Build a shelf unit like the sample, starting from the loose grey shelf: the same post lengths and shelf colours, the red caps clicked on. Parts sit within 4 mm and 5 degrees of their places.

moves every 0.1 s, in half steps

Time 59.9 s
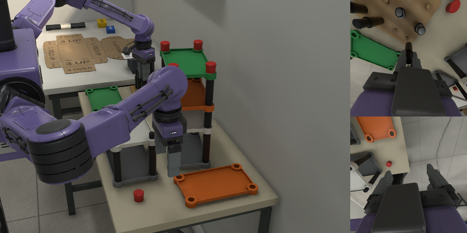C529 R496653464500600500531500405094e453595392 L471668635501600500560500420017e393581631

L488410400500508502500
L487420386500510502500
L485432377500512502500
L485440373500512502500e498454469
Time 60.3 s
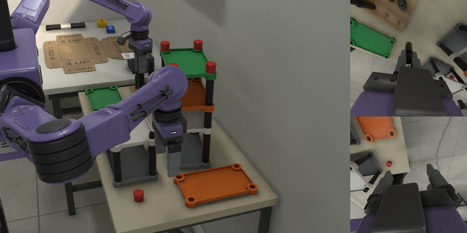C529 R496652464500600500531500405094e453595392 L469655620500600501556500417017e390572627

L484448369498512502500e504458468
L484454367498512502500e509460465
L485460365498512500500e516456458
L485464363500512500500e521458453
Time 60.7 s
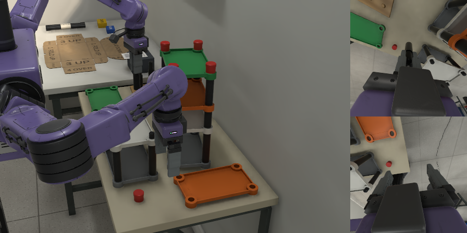C529 R496653464500600500531500405094e453595392 L466645594500600501550500413017e391564620

L484468361500512500500e526458448
L484470359498512502500e531460443
L484474359498512502500e534462439
L484478359498512502500e537466436
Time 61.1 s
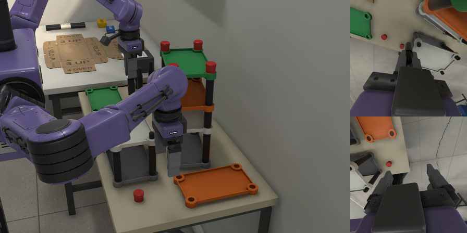C529 R496652464500600500531500405094e453595392 L464640571500600501543501410017e396557611

L484482359498512500500e539470432
L484484357498512500500e540472426
L484486357498512500500e541476422
L484488357498512502500e542482416
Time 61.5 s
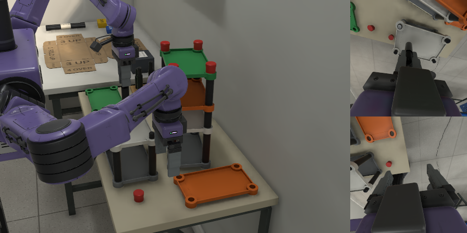C529 R496652464500600500531500405094e453595392 L461637547500600501537501407017e402552598

L484494357498512502500e543486414
L484498357498512502500e543492410
L485504363498512500500e541496410
L485510373498512500500e537502413
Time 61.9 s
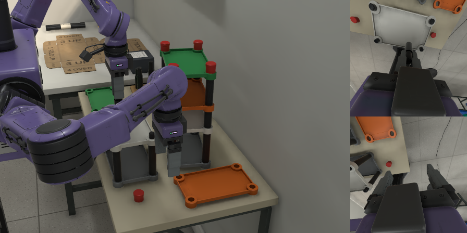C529 R496652464500600500531500405094e453595392 L459636526500600501531501405017e409550582

L488516400e531508431
L491522429498506500500
L495516462
hold
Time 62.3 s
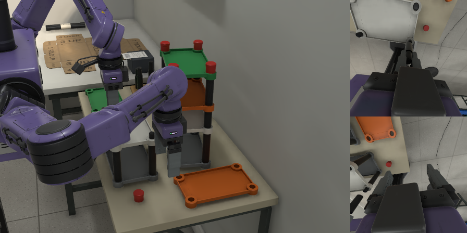C529 R496653464500600500531500405094e453595392 L457639509500600501526501404017e414551572

L499502496
hold
hold
L500516498
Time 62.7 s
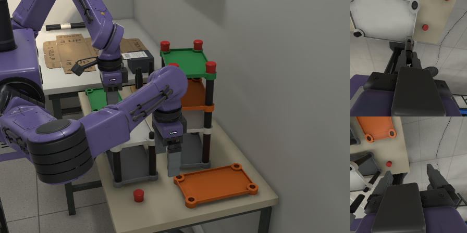C529 R496652464500600500531500405094e453595392 L457639508500600501526501403017e414551572

L500530498
L500542500
L502544500
L502540500
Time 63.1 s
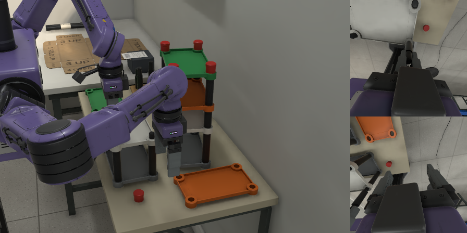C529 R496653464500600500531500405094e453595392 L457644508500600501526501404017e416552570

L500532500
L500520500
hold
hold
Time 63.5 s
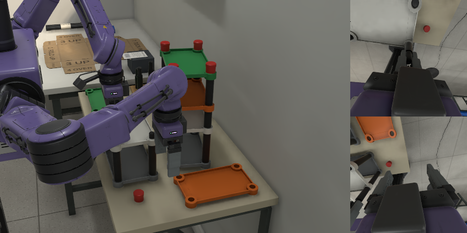C529 R496652464500600500531500405094e453595392 L457649508500600501526501403017e417553569

hold
L500506500500500500521
hold
hold
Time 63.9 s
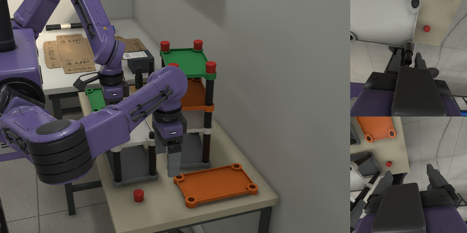C529 R496653464500600500531500405094e453595392 L457650508500600501526501403038e417553569

hold
L498494502
L498474502
L500452502
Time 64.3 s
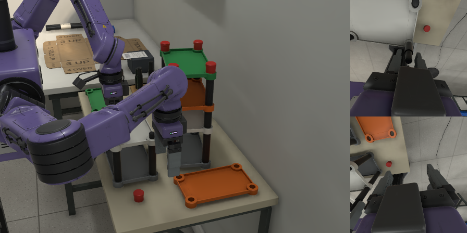C529 R496653464500600500531500405094e453595392 L457649508500600501526501403038e417553569

L501434506e481488525
L503428515
L507428540
L512434567500498502500
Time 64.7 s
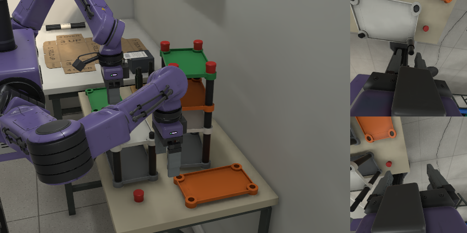C529 R496653464500600500531500405094e453595392 L458637511500600500526500403038e413550574

L516446597
L519456616500496500500e464500585
L521468628500496500500e463506591
L522478632e463514589
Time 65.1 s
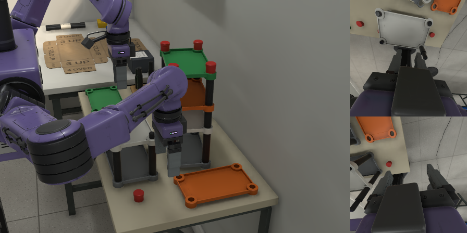C529 R496652464500600500531500405094e453595392 L461628532500600500528500404038e406550588

L523486635502496500500e464518583
L523492637e465522577
L523496637502496500500e466526573
L523502637e469530569
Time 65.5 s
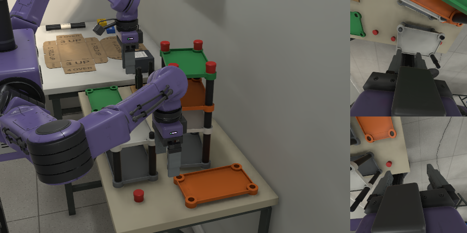C529 R496653464500600500531500405094e453595392 L465626552500600500530500405038e400553603

L523506637502496500500e471532566
L523508637502496500500e472534560
L523512637e475536556
L523516637502496500500e478538551
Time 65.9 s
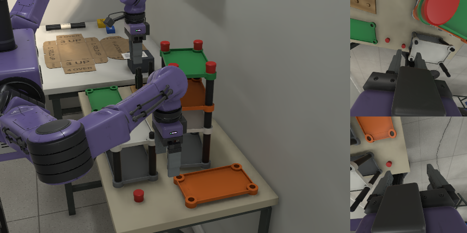C529 R496653464500600500531500405094e453595392 L469627578500600500532500405038e395559614

L523520637e483540546
L523522637502496500500e486540542
L523526635502496500500e491540539
L523528635
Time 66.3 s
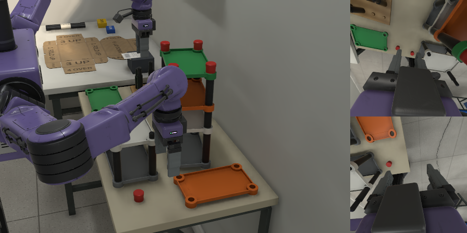C529 R496652464500600500531500405094e453595392 L473631601500600500534500406038e392566621

L524532633502496500500
L522536632
L522542630500496498500e512542525
L522548630e516546523
